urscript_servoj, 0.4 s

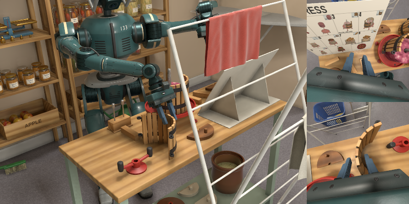R joints 87 -10 -95 46 -107 60 38, 627 125 120, 45 20 -87, 41 -91 0, 40. L joints 102 105 -72 126 -86 94 26, 328 447 284, 42 4 -91, 7 -100 -1, 26. Torso joints 319. Base. Camera 1794 -238 768, -88 23 -42, 27 96 -5
servoj([1.5189, -0.1782, -1.6550, 0.8050, -1.8673, 1.0548, 0.6581]) # right
rq_move(162) # right
servoj([1.7748, 1.8287, -1.2486, 2.2005, -1.4974, 1.6331, 0.4471]) # left
rq_move(195) # left
set_torso([0.319])
set_base([0.000, 0.000, 0.0000])

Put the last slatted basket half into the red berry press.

rq_move(255) # right
